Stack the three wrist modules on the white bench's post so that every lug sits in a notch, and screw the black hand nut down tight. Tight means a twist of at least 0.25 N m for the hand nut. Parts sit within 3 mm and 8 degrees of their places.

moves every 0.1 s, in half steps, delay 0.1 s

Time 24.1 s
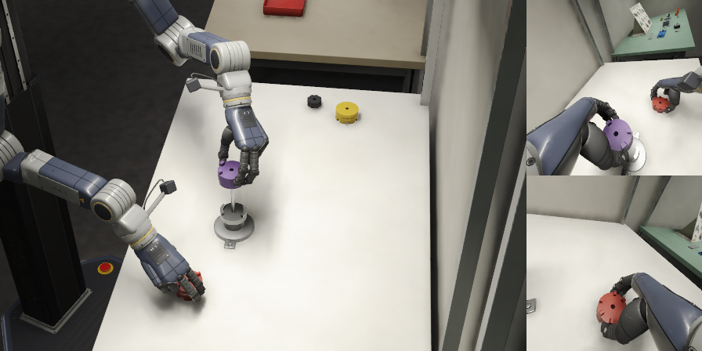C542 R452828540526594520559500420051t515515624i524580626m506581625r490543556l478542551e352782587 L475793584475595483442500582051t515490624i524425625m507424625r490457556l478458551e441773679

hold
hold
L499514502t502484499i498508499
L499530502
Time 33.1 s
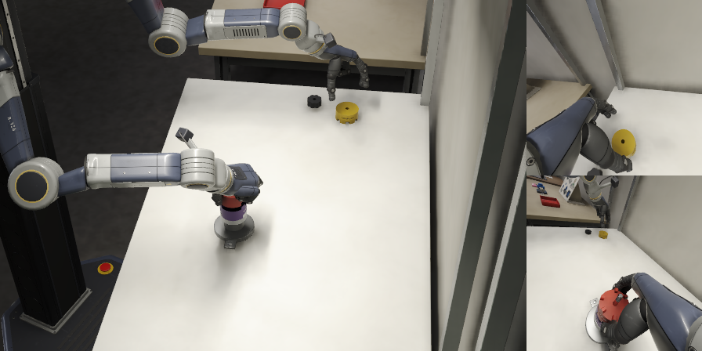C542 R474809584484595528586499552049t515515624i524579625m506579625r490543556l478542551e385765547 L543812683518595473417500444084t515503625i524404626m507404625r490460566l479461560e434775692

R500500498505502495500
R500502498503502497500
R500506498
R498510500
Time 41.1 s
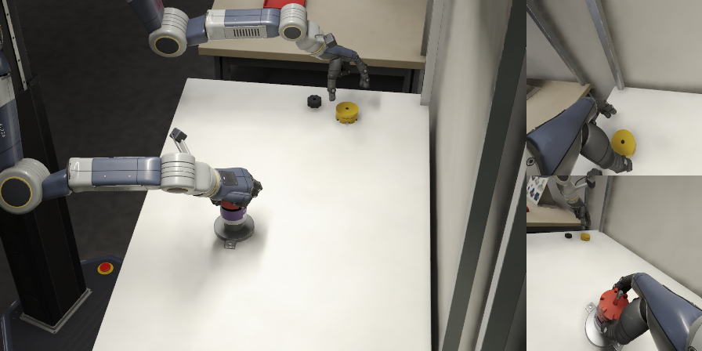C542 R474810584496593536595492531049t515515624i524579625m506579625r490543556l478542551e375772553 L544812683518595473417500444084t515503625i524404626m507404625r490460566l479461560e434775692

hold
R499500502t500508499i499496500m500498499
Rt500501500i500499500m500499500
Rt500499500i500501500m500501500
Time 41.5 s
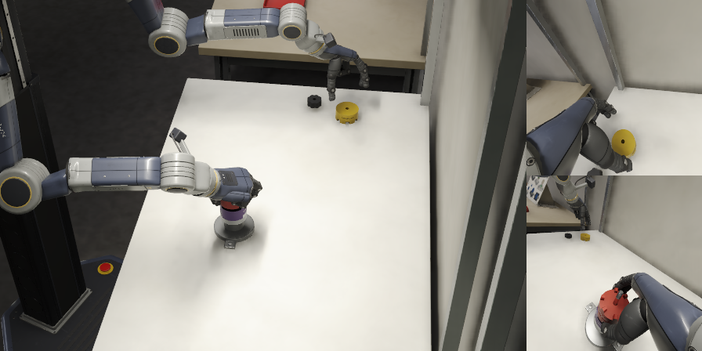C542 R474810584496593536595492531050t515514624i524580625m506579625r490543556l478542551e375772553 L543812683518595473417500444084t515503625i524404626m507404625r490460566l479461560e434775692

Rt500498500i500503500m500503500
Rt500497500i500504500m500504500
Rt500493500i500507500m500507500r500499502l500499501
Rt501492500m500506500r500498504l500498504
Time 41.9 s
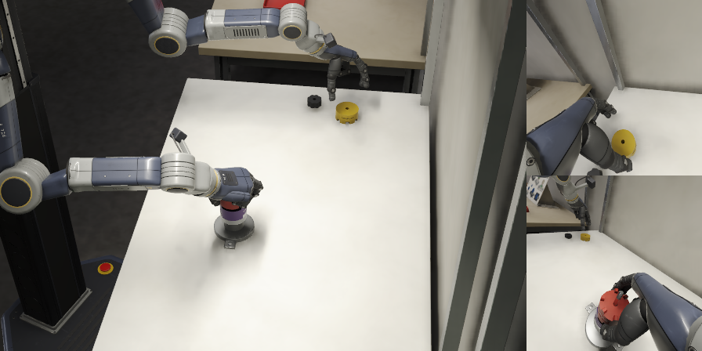C542 R475810584496593536595492531059t515510624i524584625m506584625r490543556l478542551e375772553 L544812683518595473417500444084t515503625i524404626m507404625r490460566l479461560e434775692

Rt500495500i500504500r500499503l501497504
Rr500499506l501499505
Rt500501500r500499505
R498496500499500502500r500500504l500500502
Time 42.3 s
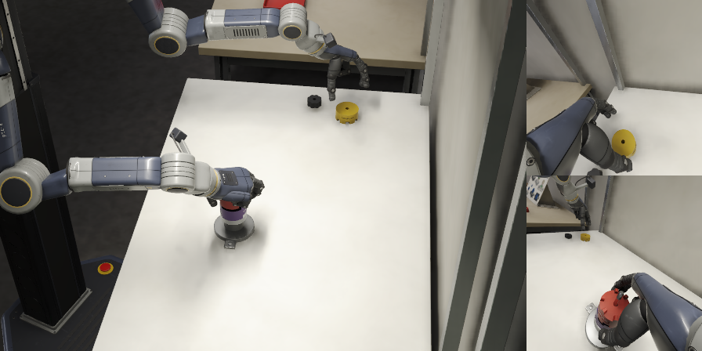C542 R475810584496593536595492531068t515505624i524588625m506588625r490541563l479539556e375772553 L544812683518595473417500444084t515503625i524404626m507404625r490460566l479461560e434775692

R498490500497500505500r500500502l500500502
R499486502493500506500r500500502
R499486502494500508500l500500502
R499488502496500507500
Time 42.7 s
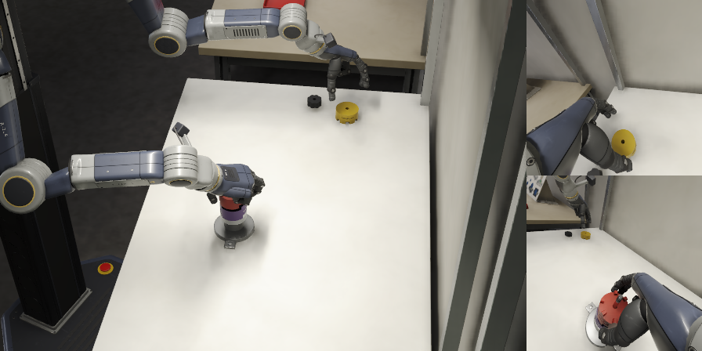C542 R475808585492594532595497531067t515506624i524588625m506588625r490540565l478539558e378770552 L544812683518595473417500444084t515503625i524404626m507404625r490460566l479461560e434775692

Rr500500501
R498498500498500500500l501500501
R498498499
hold
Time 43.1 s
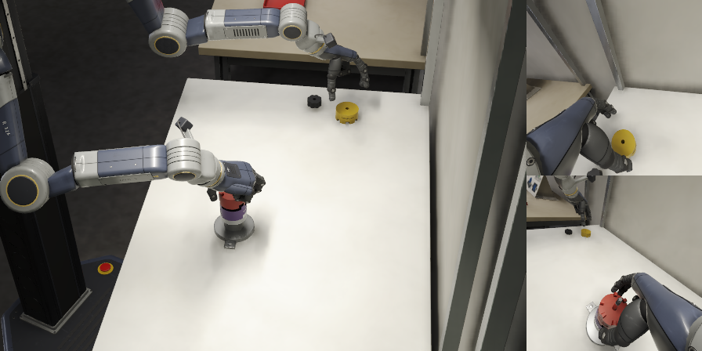C542 R475807585490595531595499531067t515506624i524588625m506588625r490540566l479539560e379770551 L544812683518595473417500444084t515503625i524404626m507404625r490460566l479461560e434775692

Rt500507500i500494500m500495500
R495500497
Rm500495500
Rt500505500i500495500m500495500
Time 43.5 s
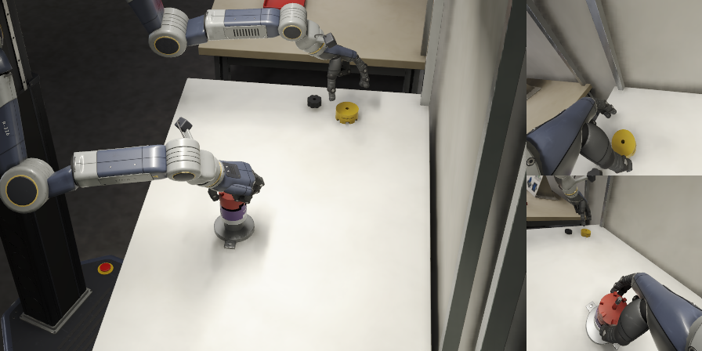C542 R474807584490595531595499531056t515511624i524582625m506583625r490541566l479539560e378770551 L544812683518595473417500444084t515503625i524404626m507404625r490460566l479461560e434775692

R498498499t500500501i500495500m500495500
Rt500499500i500495500m501500500
Rt500503500i500499500m500499500
Rt500509499i500498500m500497499r500500498l500500498
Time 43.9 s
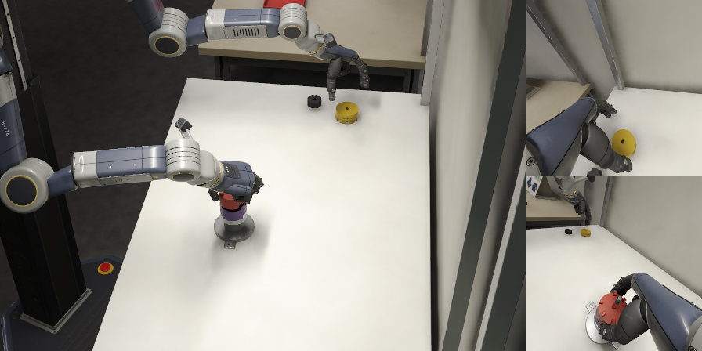C542 R474807584490595531595499531055t515511624i524579625m507582625r490541566l479539560e379770551 L544812683518595473417500444084t515503625i524404626m507404625r490460566l479461560e434775692

Rt501515499i499495500m500493499r500500497
Rt501516498i499494499l501500497
Ri499492499m500492498r500500497l501500497
R498498500500496500500m500491498r500500497
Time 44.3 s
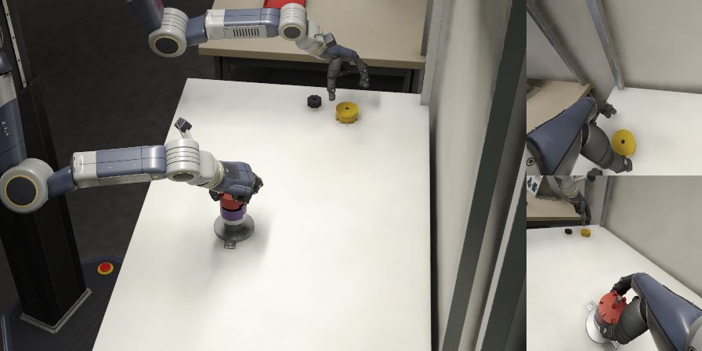C542 R474807584490595531595499531051t515514624i524579625m506581625r490540563l479539557e378770551 L544812683518595473417500444084t515503625i524404626m507404625r490460566l479461560e434775692

R499498502500492500500l500500498
R498498500500486500500t500515498m500492499r500500497l500500498
R498496499500482500500
R498496499500482500500r500500497l500501498
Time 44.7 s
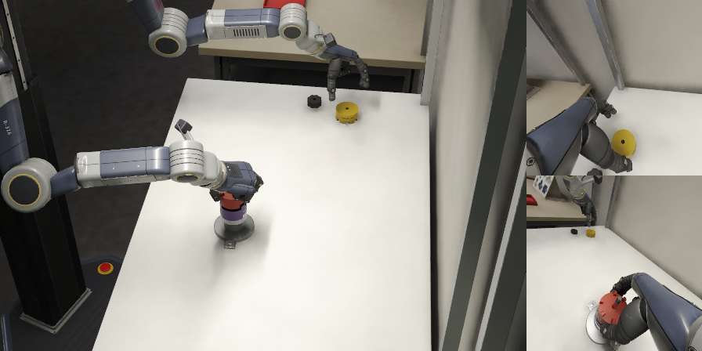C542 R474807584487595530591500540051t515513624i524579625m506581625r491540560l479539554e381768550 L544812683518595473417500444084t515503625i524404626m507404625r490460566l479461560e434775692

R498498500500486500500
R498502500500492500500
R498504499t501515498r499501498l500501498
R498508499
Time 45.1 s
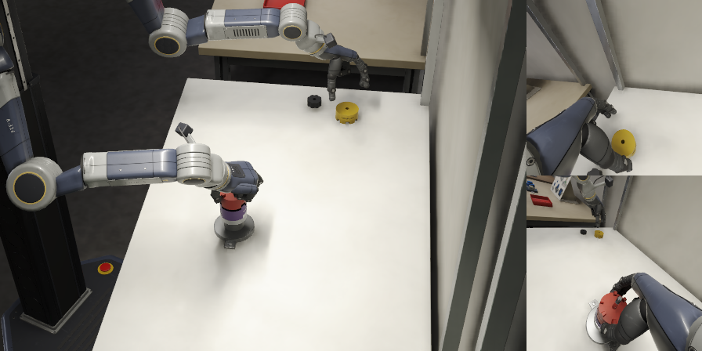C542 R474808584485595529588500547051t515513624i524579625m506581625r490540558l479540552e383767549 L544812683518595473417500444084t515503625i524404626m507404625r490460566l479461560e434775692

R498510499
R498506499r500502499l500501499
hold
hold
R498500500t501508499i499496499m500496499 L498510499t500497500i500504500m500505500
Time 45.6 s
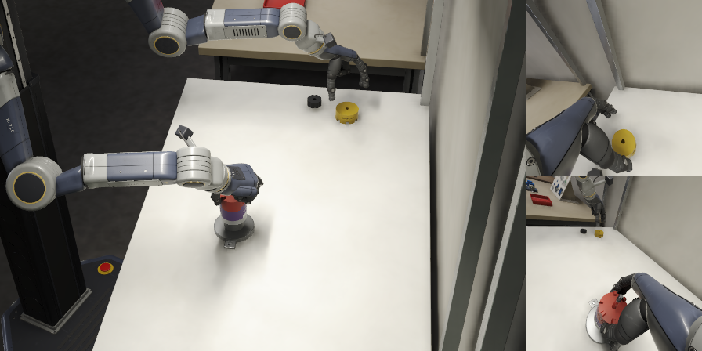C542 R474809584485595529588500547051t515514624i524579625m506581625r490543556l478542551e383767550 L543812683518595473417500444084t515503625i524404626m507404625r490460566l479461560e434775692

R496498501t500501500i500499500m500499500r500499500 L498526499
Rt500499500i500502500m500501500 L498542499t500497500
R498496499t500498500i500503500m500503500 L498550500t500497500i500504500m500505500
R498484499t500497500i500504500m500504500 L496548501m500505500
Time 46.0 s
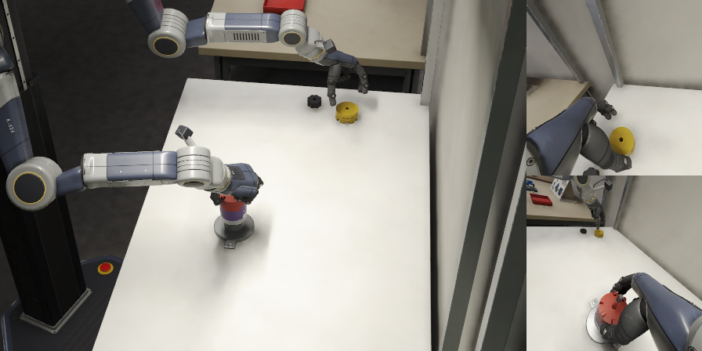C542 R474809584485595529588500547054t515512624i524581625m506582625r490542556l478542551e383767549 L544819683518595473417500444076t515500625i524408626m507408625r490460566l479461560e433775691

R498470500t500493500i500507500m500507500r500499502l500499502 L496540499t500497500i500504500m500505500
R498448500t500487500i500514500m500513500r500499506l501498503 L498532499i500504500m500505500
R493430496500502500500r500499505l501498506e507484480 L498524499t500498500m500505500
R476426477500510500500l500499503e486490477 L498510500500500498500t500498500i500504500m500505500
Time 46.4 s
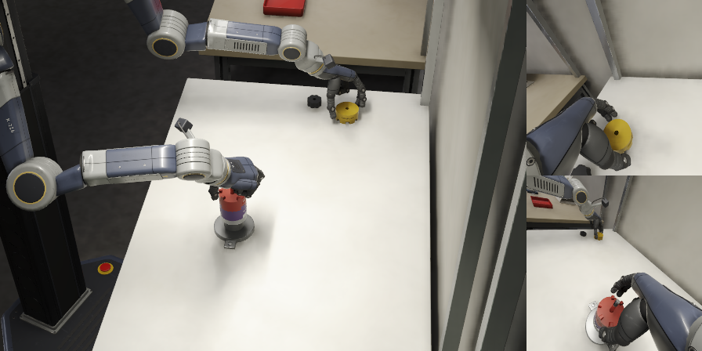C542 R474801584485595529589500546075t515502624i524592625m506592626r490541560l478540553e384765547 L544828683518595473417500444067t515496625i524413626m507415625r490460566l479461560e433776690

R457432459502518500500m500502500r500500502 Lt500497500i500504500m500505500
R439452443502526500500r500500502l500500502 Li500504500m500505500
R430470430500532500500 Lt500497500i500504500m500505500
R426482425500534502500r500500502 L496498499t500497500i500505500m500501500
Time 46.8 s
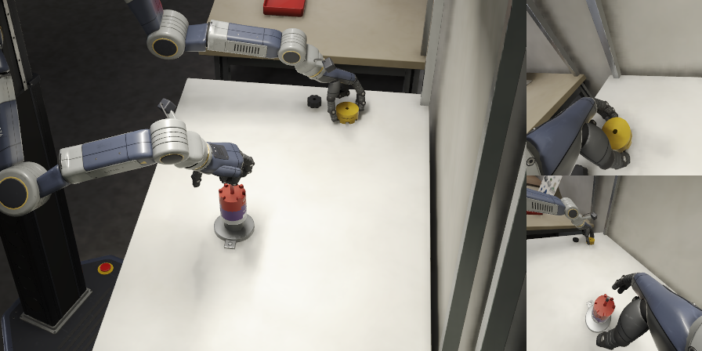C542 R465788574491595531595499531083t515498624i524596625m507596626r490540563l478540556e371769547 L544829683518595473417500444060t515494625i524418626m507420626r490460566l479461560e433775690

R426488425500534502500r500500502l500500502 Li500505500m500499500
R427492427500534502500r500500502e434526534 Lt500497500i500505500
R427492429500534502500r500500502 Lt500497500i500506500
R433492436500530502500l501500501 Lt500497500i500501500
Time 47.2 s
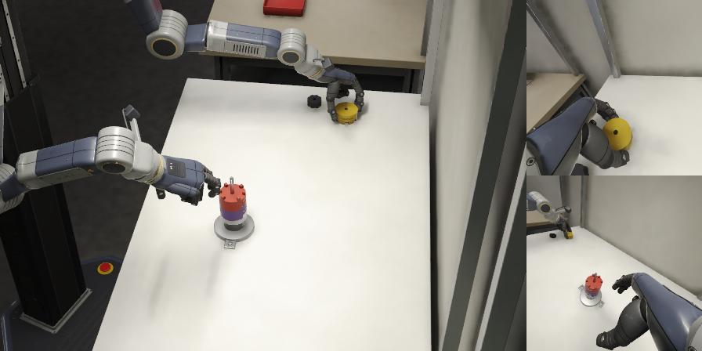C542 R449785558499594533600499505084t515498624i524596625m507596626r490540565l478540559e356776555 L543829683518595473417500444055t515491625i524423626m507420626r490460566l479461560e433776690

R444494446498524500500 Li500502499m500503499
R460496460498516500500 Lt501491499i499504499m500505499r500500498l500500498
R474498476500510502500 Lt501486499i499508499m499508499r500500497
R487500489500506502500 Ll501500497
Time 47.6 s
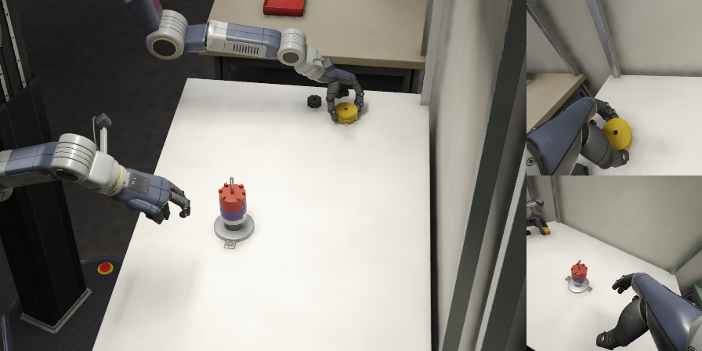C542 R439784548505595532599499488084t515498624i524596625m507596626r490540566l479540559e352778562 L543829683518595473417500444052t515490625i524423625m507422625r490460565l479461559e433776690

R495500497 Lt501485499i499510499m500508499r500500497
Lt501484498r500500497l501499497
Lm500507498
L498496500r500500497l500500498
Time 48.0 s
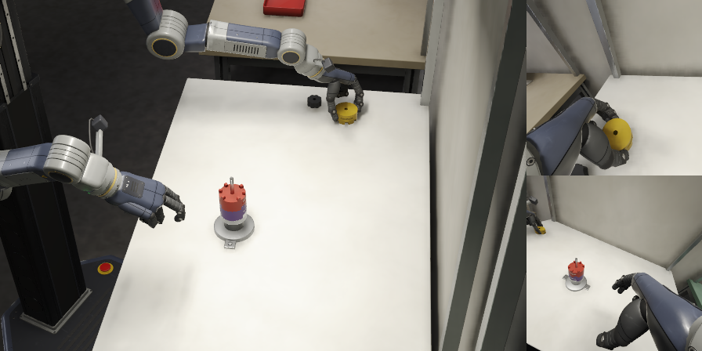C542 R438784547505595532599500487084t515498624i524596625m507596626r490540566l479540559e352778562 L543829683518595473417500444051t515490625i524425626m506424625r490460562l479460555e433776690

L498482500500502500500l500500498
L498466499500504500500r500499497l500500498
L488448486500510500500
L476436471500520500500r500499498l500499498
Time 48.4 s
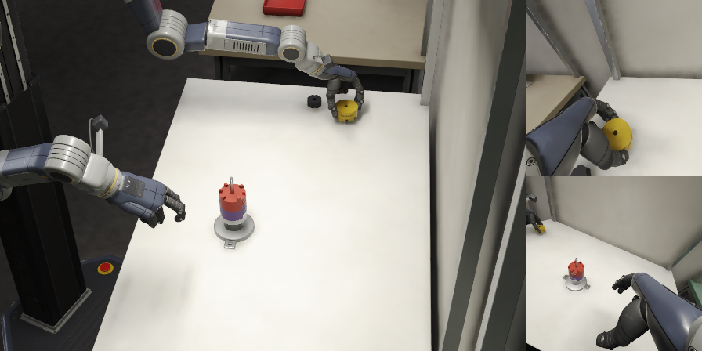C542 R438784547505595532599500487084t515498624i524596625m507596626r490540566l479540559e352778562 L543824682518595473416500446051t515490624i524424626m506424625r490459559l479460553e432776691

L466438453500528500500
L459448440498534500500
L454458435498536500500r500499499l500499499
L453464433500536500500e480506503
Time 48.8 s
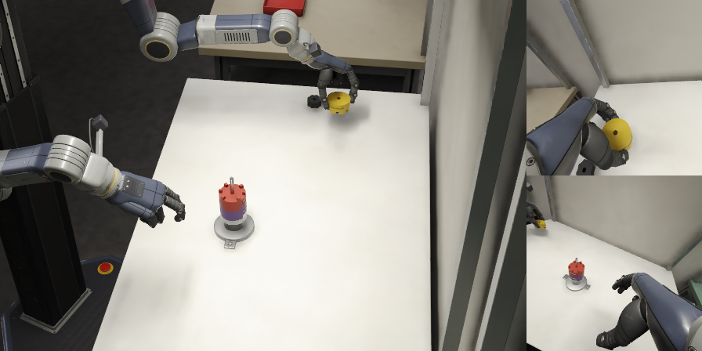C542 R438784547505595532599500487084t515498624i524596625m507596626r490540566l479540559e352778562 L535812671511594469406500466051t515490624i524425626m506424625r490459557l478459551e427778690

L453468431500536500500
L453470431498538500500r499499499
L453472433498536500500
L451472432500536500500
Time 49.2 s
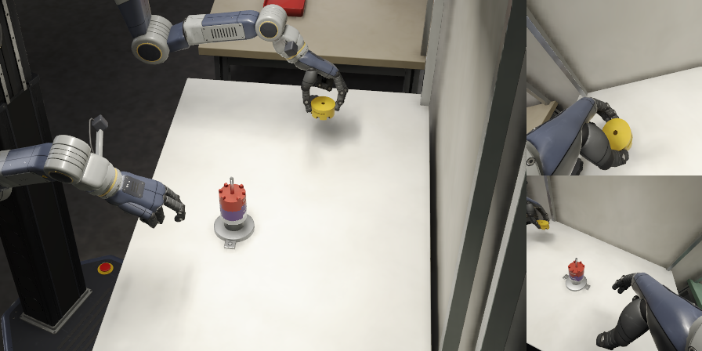C542 R438784547505595532599500487084t515498624i524596625m507596626r490540566l479540559e352778562 L525806656503594467400500493051t515490624i524425626m506424625r490458556l478458551e423779689

L451472432500536500500
L453470431500536500500
L453470431498536500500
L453470431498536500500
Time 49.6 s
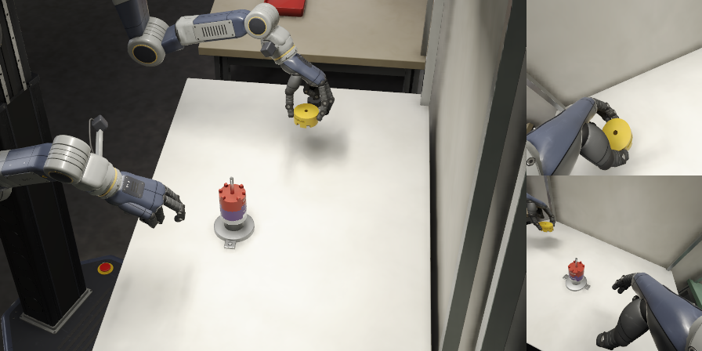C542 R438784547505595532599500487084t515498624i524596625m507596626r490540566l479540559e352778562 L514800641494595468402501520051t515490624i524425626m506424625r490457556l478458551e423779688

L453472433500536500500
L453472431500536500500e524492507
L453470431500536500500
L453470433498536500500
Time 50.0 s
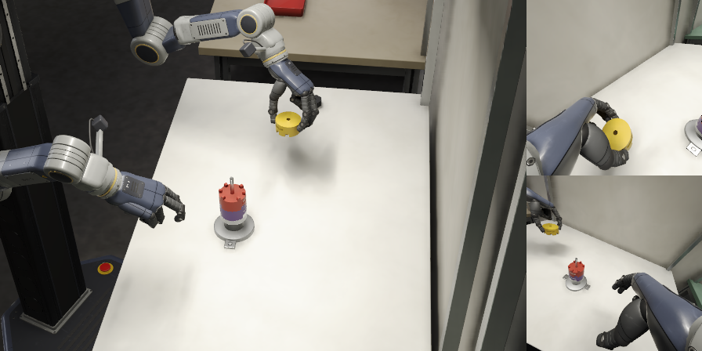C542 R438784547505595532599500487084t515498624i524596625m507596626r490540566l479540559e352778562 L503794626486595471411500546051t515490624i524425626m506424625r490457556l478458551e427778689

L453472431498536500500
L451472432500536500500
L450474428500536500500
L449478426498536500500
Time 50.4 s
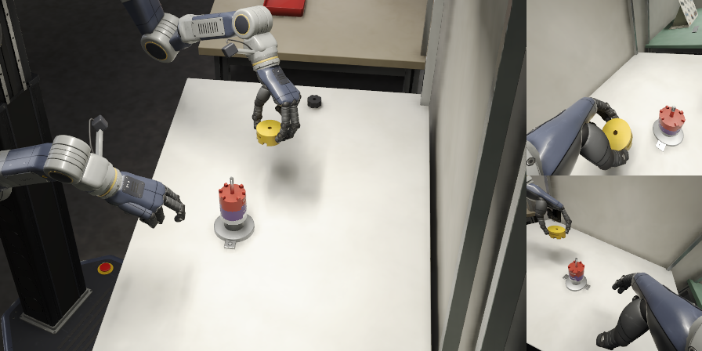C542 R438784547505595532599500487084t515498624i524596625m507596626r490540566l479540559e352778562 L492788611478595476427501569051t515490624i524425626m506424625r490457556l478458551e435775687

L446486422498534500500
L444494421500532500500e540482478
L448504428500526500500e532484478
L456510438498520500500e519490477
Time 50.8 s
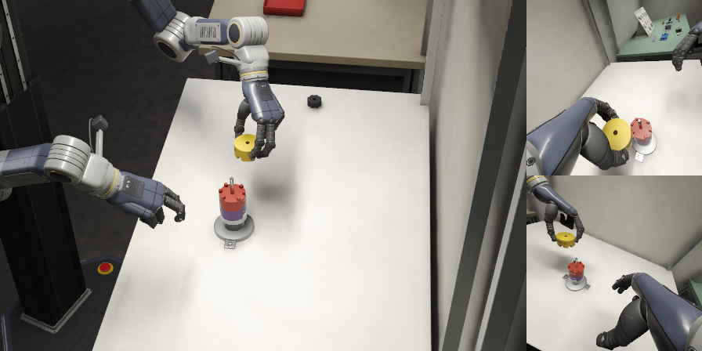C542 R438784547505595532599500487084t515498624i524596625m507596626r490540566l479540559e352778562 L480786593473595483447500585051t515490624i524424626m506424625r490457556l478458551e443772682

L467512457498514500500e510494481
L479510474500508500500e505498488
L489504490e503500495
hold
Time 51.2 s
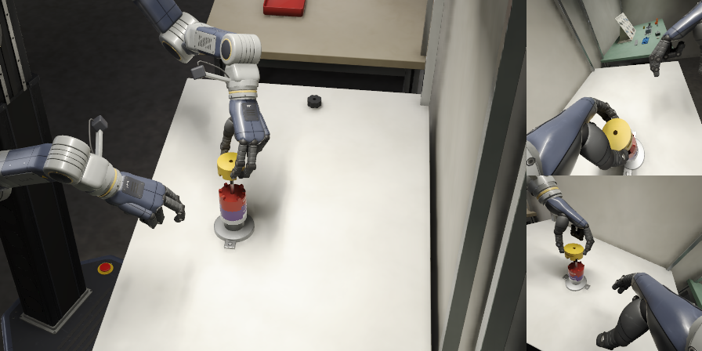C542 R438784547505595532599500487084t515498624i524596625m507596626r490540566l479540559e352778562 L474789585471595486455500589051t515490624i524425626m506424625r490457556l478458551e445771679

hold
hold
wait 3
L501498504
hold
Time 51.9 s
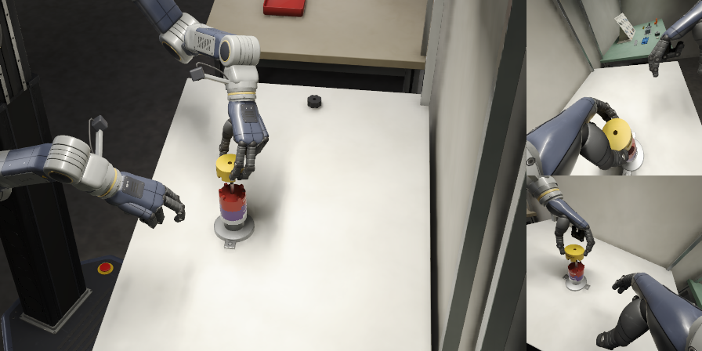C542 R438784547505595532599500487084t515498624i524596625m507596626r490540566l479540559e352778562 L474789585471594485455500589051t515490624i524425626m506424625r490457556l478458551e444771679

hold
hold
L498500500
L498502499498502499500
L500504498
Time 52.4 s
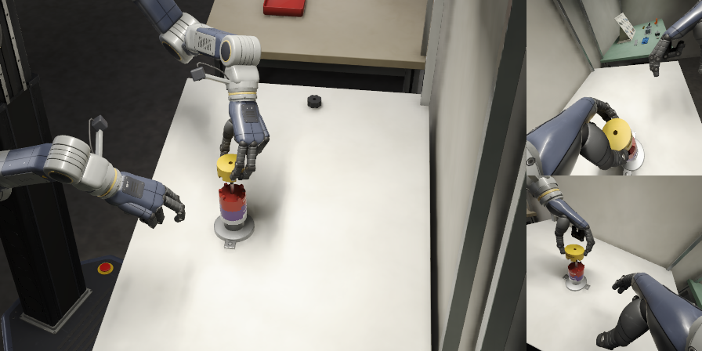C542 R438784547505595532599500487084t515498624i524596625m507596626r490540566l479540559e352778562 L475789585471594485455501590051t515490624i524425626m506424625r490457556l478458551e444771680

L501506498500502498500
L500506498
L498508500
L499508502
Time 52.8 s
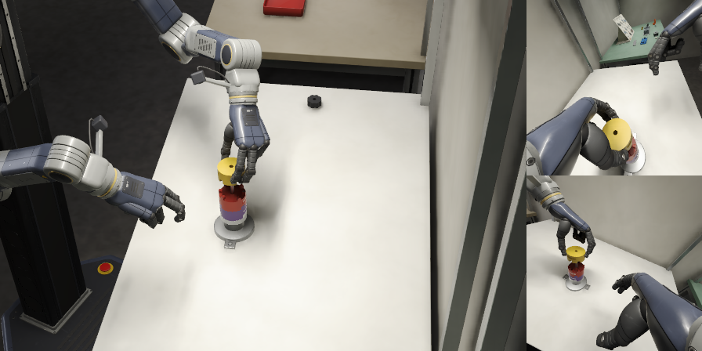C542 R438784547505595532599500487084t515498624i524596625m507596626r490540566l479540559e352778562 L475791584472595485456501590051t515490624i524425626m506424625r490457556l478458551e444771679

L499508502
L499508502
L499508502
L499506502
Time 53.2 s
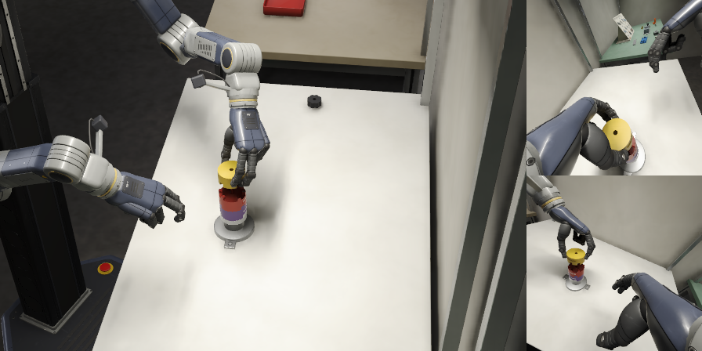C542 R438784547505595532599500487084t515498624i524596625m507596626r490540566l479540559e352778562 L475793584472595485456501590051t515490624i524425626m506424625r490457556l478458551e443772680

hold
hold
hold
L498512500
L498524500
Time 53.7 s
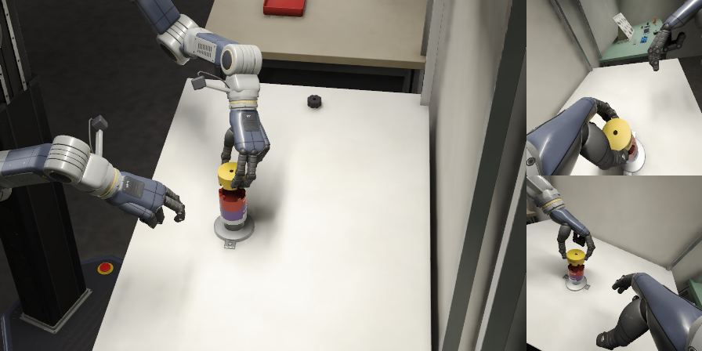C542 R438784547505595532599500487084t515498624i524596625m507596626r490540566l479540559e352778562 L475794584472595485456502590051t515490624i524425626m506424625r490457556l478458551e442772680

L499528502
L499524502
L499518502
L499514502
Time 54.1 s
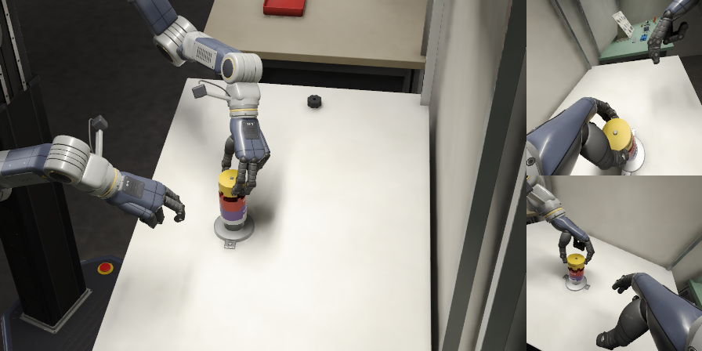C542 R438784547505595532599500487084t515498624i524596625m507596626r490540566l479540559e352778562 L475800584472595485456501590051t515490624i524425626m506424625r490457556l478458551e440774680

L499512502
L499510502t500484498
hold
hold
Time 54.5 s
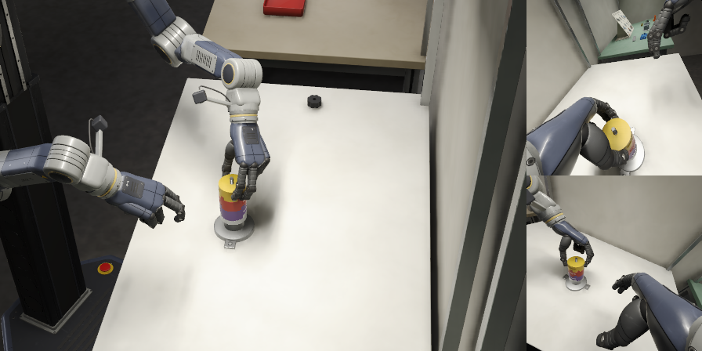C542 R438784547505595532599500487084t515498624i524596625m507596626r490540566l479540559e352778562 L475802584472595485456502590050t515490624i524425626m506424625r490457556l478458551e439774680

Lt500492500i499505499m500504499
L499500502t500501500i500501500m500501500
L499498502t500502500i500498500m500499500
L499496502t500502500i500497500m500497500
L499484502t500503500i500496500m500496500
L499466504t500507500i500489500m500490500r500501502l500501501
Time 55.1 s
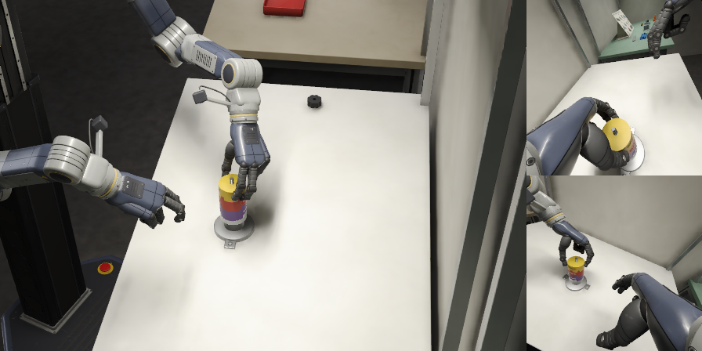C542 R438784547505595532599500487084t515498624i524596625m507596626r490540566l479540559e352778562 L475802584472595485456501590056t515492624i524422626m506421625r490457556l478458551e440774680

L501450514500494500500t500506500i500489500m500490500r501503503l501503503
L509444531502486500500t500502500r500502506l500501504
L519462553504476499500t500499500r500501504l501501503
L525486570506468499500l501500506e473512525
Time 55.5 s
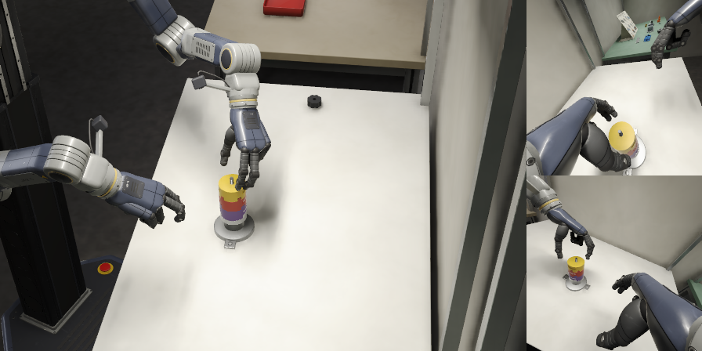C542 R438784547505595532599500487084t515498624i524596625m507596626r490540566l479540559e352778562 L477792589473595483450501586071t515497624i524411626m506411625r490460560l478460554e439774682

L528504575508466500500r500500502
L531512577508466500500r500500502
L531516577508464498500r500500502
L528516575508464498500r500500502
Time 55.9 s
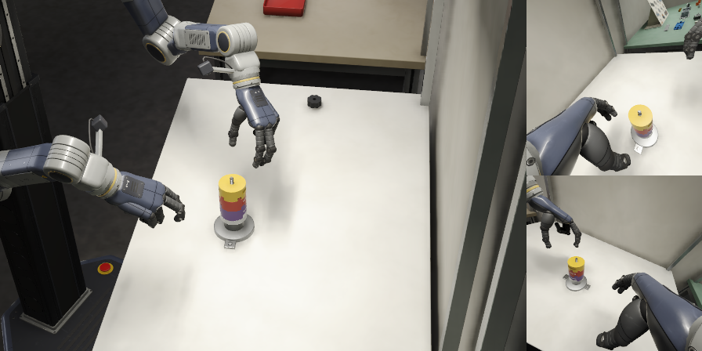C542 R438784547505595532599500487084t515498624i524596625m507596626r490540566l479540559e352778562 L484793605478596482429497570071t515496624i524411626m506411625r490460563l479461559e429778686

L528516575508466500500r500500502
L529516577508466500500r500500502
L529516577508466498500
L530516575508464498500
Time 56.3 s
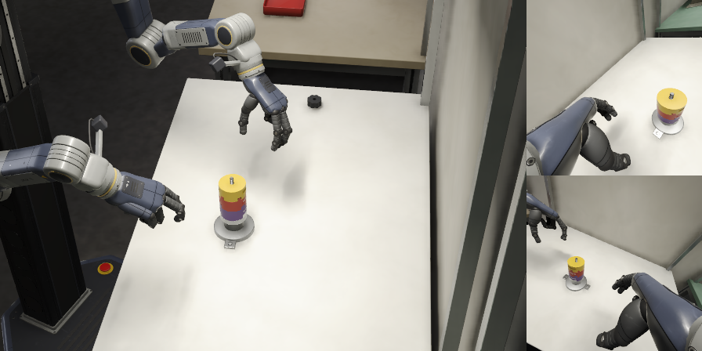C542 R438784547505595532599500487084t515498624i524596625m507596626r490540566l479540559e352778562 L491797622484597482413494548071t515496624i524411626m506411625r490460565l479461559e420780686

L530514575510464498500
L530514575510464500500
L528516575508466500500
L528516575508466498500
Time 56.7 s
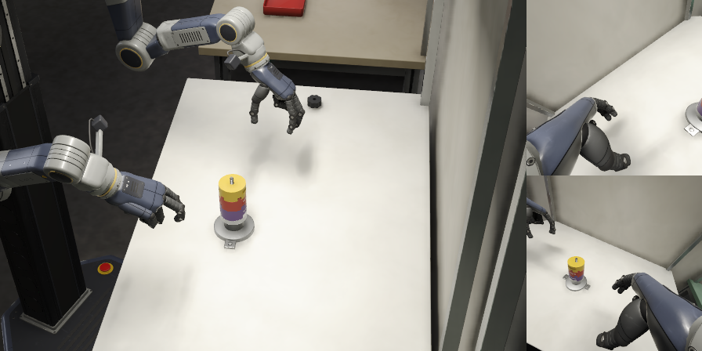C542 R438784547505595532599500487084t515498624i524596625m507596626r490540566l479540559e352778562 L498800638489598484403493522071t515496624i524411626m506411625r490460566l479461559e415781685

L528516575508464498500
L530516575508464498500
L530516575508466498500e507498511
L530514575508464498500e511496512
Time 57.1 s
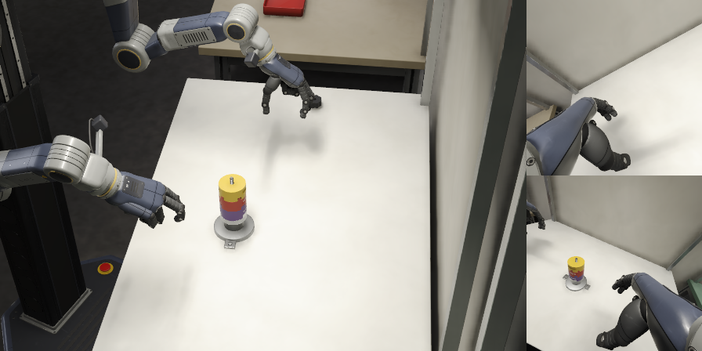C542 R438784547505595532599500487084t515498624i524596625m507596626r490540566l479540559e352778562 L506804654494599487400493495071t515496624i524411626m506411625r490460566l479461559e415781686

L531514577508464500500
L530514575508464498500
L528516575508464498500
L528516575508466498500
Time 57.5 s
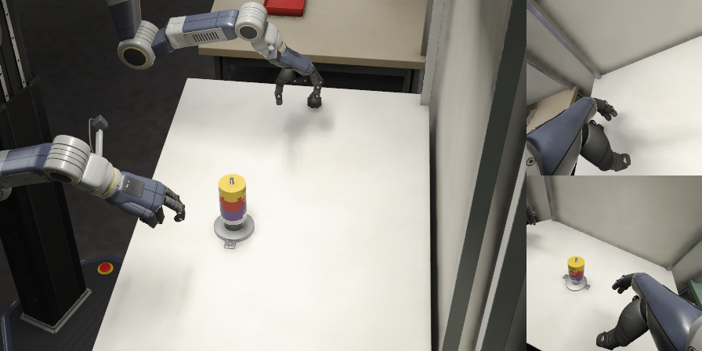C542 R438784547505595532599500487084t515498624i524596625m507596626r490540566l479540559e352778562 L513808671497600492406495468071t515496624i524411626m506411625r490460566l479460559e418780688

L530514573508466498500
L529514571508464498500
L526514566508468500500
L522512556506474501500
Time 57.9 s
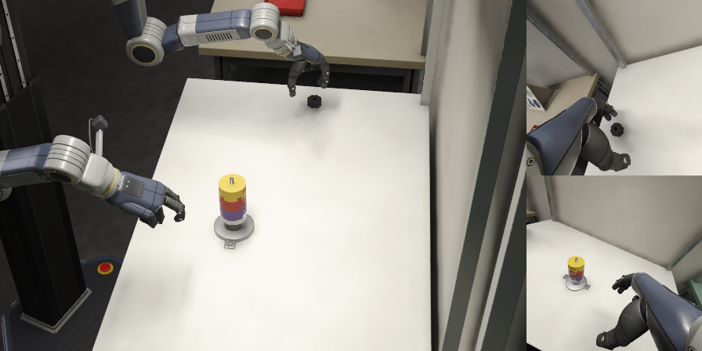C542 R438784547505595532599500487084t515498624i524596625m507596626r490540566l479540559e352778562 L520811687500600497417498444071t515496624i524411626m506411625r490460566l479460559e424779690

L516506539504482499500
L508502525503488497500
L501500512
L499500504500498500500
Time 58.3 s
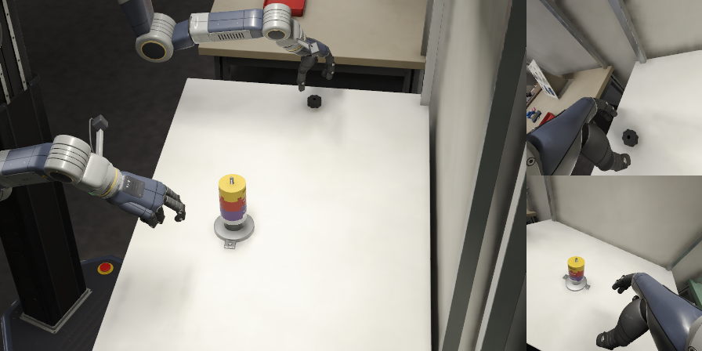C542 R438784547505595532599500487084t515498624i524596625m507596626r490540566l479540559e352778562 L524813695500600500425500434071t515496624i524411626m506411625r490460566l479460559e426778691

hold
hold
hold
hold
L498510499t500494500i500504500m500505500
